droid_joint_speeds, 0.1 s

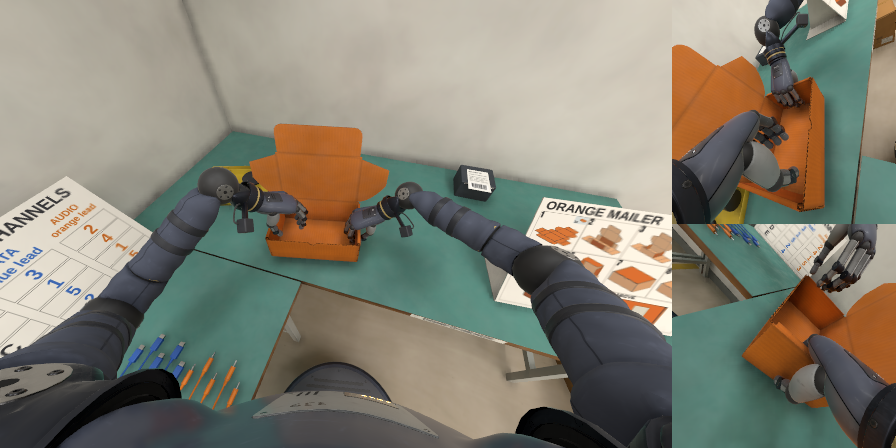R joints 58 26 -74 71 101 -58 -65, 541 -30 29, -1 10 -99, -8 99 10, 3, tips 17 40 122, 22 59 125, 4 58 125, -12 58 121, -27 59 108. L joints 28 39 -25 114 64 -79 -18, 488 162 138, 3 -2 -100, -53 85 -4, 44, tips 15 -17 124, 21 -76 125, 4 -77 125, -13 -77 121, -27 -79 109. Torso joints 726. Base. Head 5 52. Camera 126 6 630, 62 5 -78, 8 -100 0

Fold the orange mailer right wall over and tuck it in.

[0.00, 0.00, 0.00, 0.00, 0.00, 0.00, 0.00, 1.00, 0.000, 0.000, 0.000, 0.000, 0.000, 0.000, 0.000, 0.000, 0.000, 0.000, 0.000, 0.000, 0.000, 0.000, 0.000, -0.20, -0.12, -0.04, 0.41, -0.73, 0.03, 0.94, 0.47, -0.001, 0.023, 0.000, 0.000, -0.013, 0.000, 0.000, -0.016, 0.000, 0.000, -0.024, 0.000, 0.000, -0.014, 0.000, 0.000, 0.000, 0.000, 0.00, 0.00, 0.00]
